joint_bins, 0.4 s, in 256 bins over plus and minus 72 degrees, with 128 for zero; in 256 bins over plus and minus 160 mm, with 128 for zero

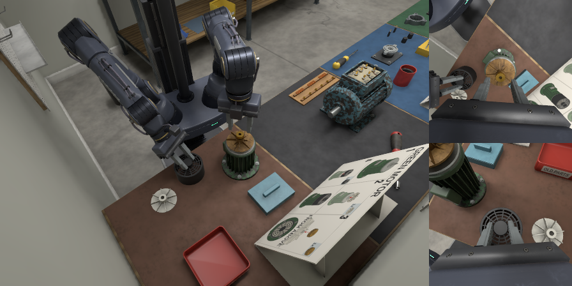R joints -3 6 5 115 -7 34 152, 456 -158 72, 43 31 -85, 58 -81 0, 33. L joints -51 47 -45 47 12 101 -26, 511 17 203, 0 0 -100, 68 73 0, 46. Torso joints 334. Base. Camera 976 -234 795, -59 21 -78, 43 90 -9

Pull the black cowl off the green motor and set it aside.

128 128 128 128 128 128 128 122 126 127 128 139 127 118 128 87 128 128 128 128
